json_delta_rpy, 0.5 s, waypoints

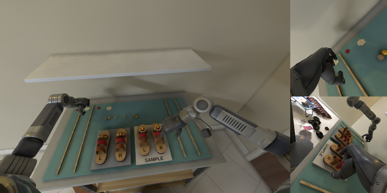R 400 -100 139, 0 0 -100, -17 99 0, 43, tips 15 7 125, 15 87 125, 7 43 74, -10 40 66, -22 39 59. L 603 434 67, -1 0 -100, -100 -1 1, 27, tips 16 -18 107, 16 -76 107, 6 -43 74, -10 -40 66, -21 -39 60. Base. Camera 117 5 669, 73 4 -68, 5 -100 0

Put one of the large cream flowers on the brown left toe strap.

{"right": {"position": {"x": 0.0, "y": -0.1, "z": -0.1}, "grip": 0.44, "thumb": {"thumb_x": -0.2, "thumb_y": -0.6, "thumb_z": 0.1}, "middle": {"middle_x": 0.0, "middle_y": 0.0, "middle_z": 0.1}, "ring": {"ring_x": 0.0, "ring_y": 0.0, "ring_z": 0.1}, "little": {"little_x": 0.2, "little_y": 0.0, "little_z": 0.1}}, "left": {"position": {"x": 55.0, "y": 39.3, "z": -26.8}, "rotation": {"roll": 0.3, "pitch": -0.1, "yaw": 16.9}, "thumb": {"thumb_x": 0.0, "thumb_y": 0.1, "thumb_z": 0.0}, "index": {"index_x": -0.4, "index_y": -0.1, "index_z": 0.0}, "middle": {"middle_x": 0.0, "middle_y": 0.0, "middle_z": 0.1}, "little": {"little_x": 0.3, "little_y": 0.0, "little_z": 0.1}}, "base": {"forward": 0.0, "left": 0.1, "turn_left": 0.0}}
